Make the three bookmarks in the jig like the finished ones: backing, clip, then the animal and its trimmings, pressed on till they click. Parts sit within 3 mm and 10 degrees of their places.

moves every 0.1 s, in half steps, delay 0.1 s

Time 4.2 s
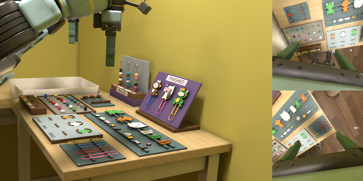C512 R485532468500600499507499400110e436511420 L444526565500600500507500400110e409508623

hold
B500498504
B500494515
B500489529
B500484543
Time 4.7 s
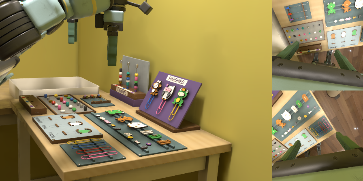C512 R488532474500600499513499401110e440511422 L441526568500600500513500401110e404508624

B500479554
B500475563
B500473570
B500472573
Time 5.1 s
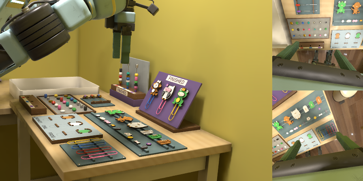C512 R492532489500600499529499404110e455511431 L431526574500600500530500404110e383508623

B500472572
B500474568
B500476562
B500480553
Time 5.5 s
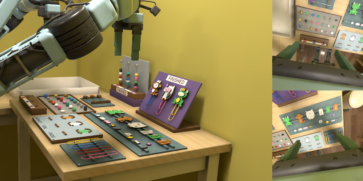C512 R495532509500600499548499413110e470511445 L417526580500600500549500413110e360508618

B500484542
B500489528
B500495514
hold
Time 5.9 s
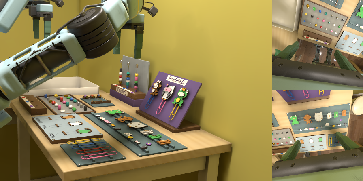C512 R494532518500600499556499417110e476511452 L410526581500600500557500418110e350508614

hold
hold
hold
hold
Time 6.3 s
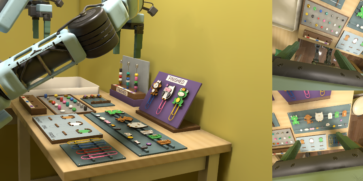C512 R494532519500600499556499417110e476511452 L410526581499600500557500418110e351508614

E488505
E461517
E427532
E399544
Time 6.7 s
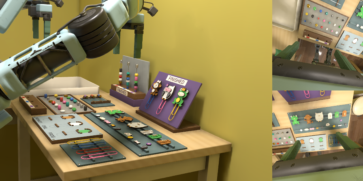C512 R494532519500600499556499417110e476511452 L410526581499600500557500418110e351508614

E386549
E392546
E417536
hold
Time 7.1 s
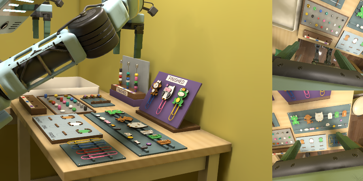C512 R494532518500600499556499417110e476511452 L410526581499600500557500418110e351508614

hold
hold
hold
hold
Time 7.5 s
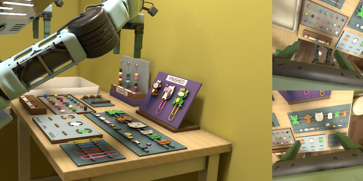C512 R494532519500600499556499417110e476511452 L410526581499600500557500418110e350508614

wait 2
R505514495500502500460
R513530490500502500460
R525554482500504500460
R534572474500504500460
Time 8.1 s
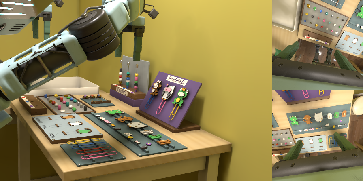C512 R497538516500600499555499416076e478515449 L410526581500600500557500418110e350508614

R536580470500504500460
R536580470502504500460
R536582472502506500500e516538459
R536582472500506500500e512536464
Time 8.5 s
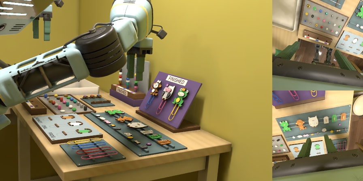C512 R505556510500600500552500415022e483524439 L410526581500600500557500418110e351508614

R536580472500504500500e511536466
R536578472500504500500
R532570474500504500500
R527558479500504500500
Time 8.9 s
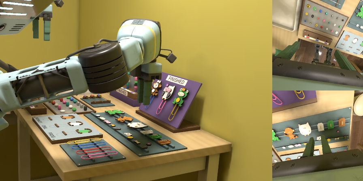C512 R512573504500600500549500413022e485532433 L410526581500600500557500418110e350508614

R518540487500504500500
R509524492500504500500
R503510495
hold
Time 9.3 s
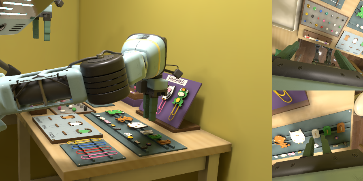C512 R514579501500600500547500412022e485535431 L410526581500600500557500418110e350508614

hold
hold
R497516505
R491534508502498500500
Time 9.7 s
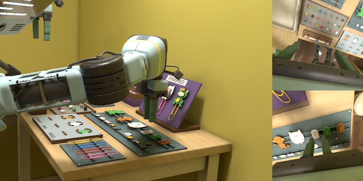C512 R514580502500600500547500412022e485536431 L410526581500600500557500418110e351508614

R491538508
R495530505
R496518503
hold
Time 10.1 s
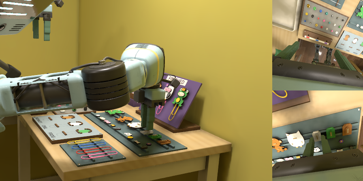C512 R513587503500600500548500412022e486539430 L410526581499600500557500418110e351508614

hold
hold
R500506502
R500512502
R500512500
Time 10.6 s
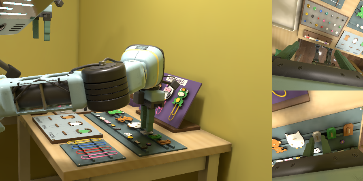C512 R513588503500600501548501412022e486539431 L410526581500600500557500418110e351508614

R500508500
R500504500
hold
hold
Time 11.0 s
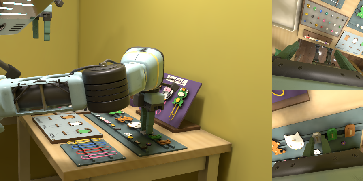C512 R513589503500600501548500412022e486540430 L410526581500600500557500418110e351508614

R500502500
R500504500
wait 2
R500504500498500500488
hold
R498504500500500500500
hold
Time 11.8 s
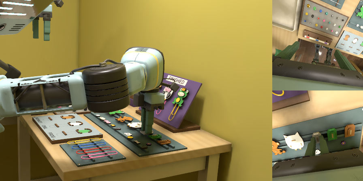C512 R513589503500600500548500412013e486540431 L410526581500600500557500418110e351508614

R500498500
R500486500500500500496
R490478502
R475480506e495482497
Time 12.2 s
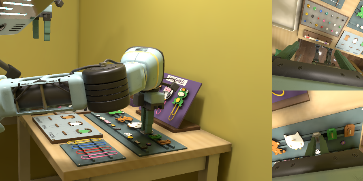C512 R513587503500600500548500412013e486539431 L410526581499600500557500418110e351508614

R449488512
R422490519
R404492522
R398496523
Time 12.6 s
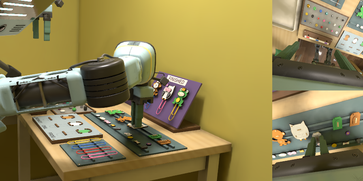C512 R500584506501600500548500412013e485536431 L410526581499600500557500418110e351508614

R398498523
R398500523
R398502523e499484531
R398504523e498480537
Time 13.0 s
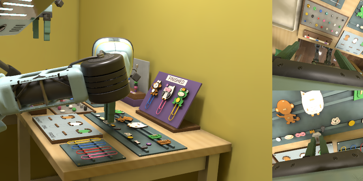C512 R475584512501600500548499412013e485533436 L410526581499600500557500418110e351508614

R406504521e497480541
R418506519
R439508514
R461510508
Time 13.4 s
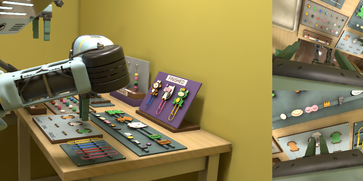C512 R458585516501600500548499412013e485530444 L410526581499600500557500418110e350508614

R479508506
R492504501
hold
hold
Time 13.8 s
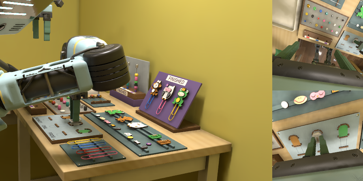C512 R454586517500600500548500412013e485530446 L410526581499600500557500418110e350508614

hold
R502506500500502500500
R502512498
R502514498498502500500
R500510500
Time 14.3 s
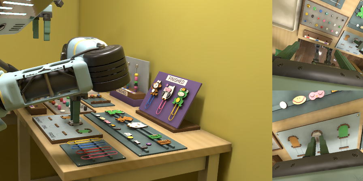C512 R454588517500600500547500412013e485531446 L410526581500600500557500418110e350508614

R500506500
hold
hold
R500502500500500500510
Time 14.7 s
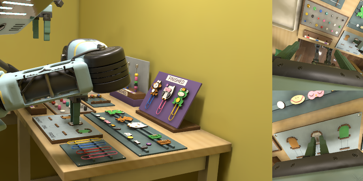C512 R454589517500600499546499411013e485532446 L410526581500600500557500418110e350508614

R500502500500500500508
hold
hold
R500498500
R500490500
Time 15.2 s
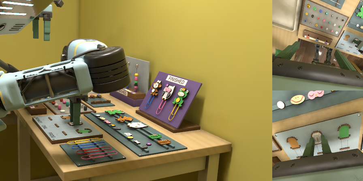C512 R454589517500600499546499411021e485532446 L410526581499600500557500418110e350508614

R508484497
R523484492
R548488484
R573492474
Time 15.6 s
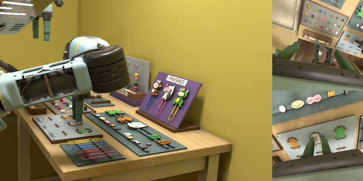C512 R460586515500600499547499411021e485532442 L410526581500600500557500418110e350508614

R590494467e501510441
R594494466e498506448
R594494468500498500500
R594498468
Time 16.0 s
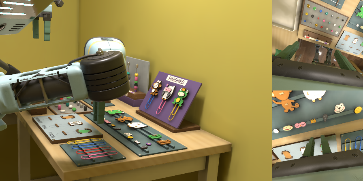C512 R479584508500600500547500412021e485534431 L410526581500600500557500418110e350508614

R594500468
R594500466
R594502468
R592504469e498504486
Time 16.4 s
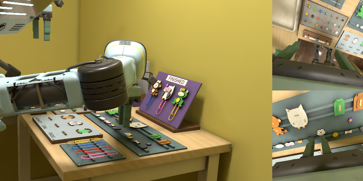C512 R500585500499600500547500412021e485538425 L410526581500600500557500418110e350508614

R586504470
R575504474
R556508481500498498500
R537508488
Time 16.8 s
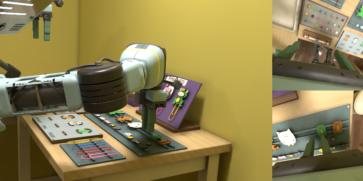C512 R516586494499600499548500412021e485539424 L410526581500600500557500418110e350508614

R519506495
R508504497
hold
hold
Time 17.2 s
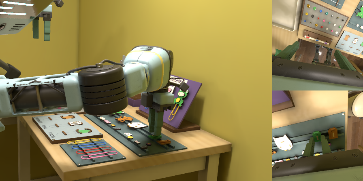C512 R519587493500600499548499412021e485539424 L410526581500600500557500418110e350508614

hold
R500506500
R500510500
R500512500
R500510500
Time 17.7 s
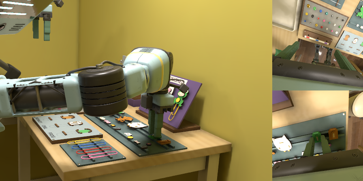C512 R519588493500600499548499412021e485540424 L410526581499600500557500418110e350508614

hold
hold
R500502502
R500504502
hold
R500504500
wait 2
R500504500500500500488
hold
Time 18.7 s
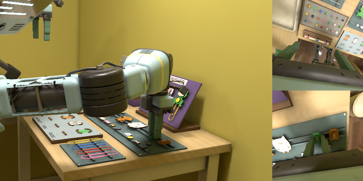C512 R519589493500600499548499412016e485540424 L410526581500600500557500418110e350508614

hold
hold
R500498500
R500486500
R492478501
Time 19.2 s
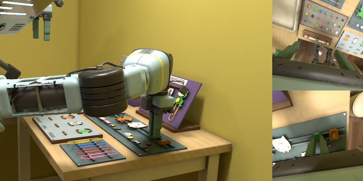C512 R519588493500600499548499412013e485540424 L410526581499600500557500418110e350508614

R476480502
R452486504
R426490508
R410492509e493488483
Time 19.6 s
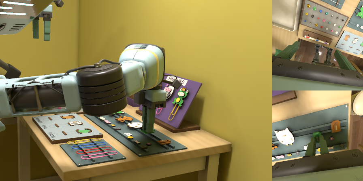C512 R509585495501600499548499412013e484539422 L410526581499600500557500418110e350508614

R404496510e493488483
R404498510e496494490
R406500509e498492498
R406500509
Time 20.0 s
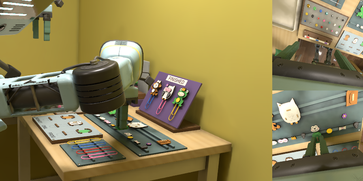C512 R486584497501600499548499412013e483536420 L410527581499600500557500418110e351508614

R404502510
R410504509
R424506506
R444508505
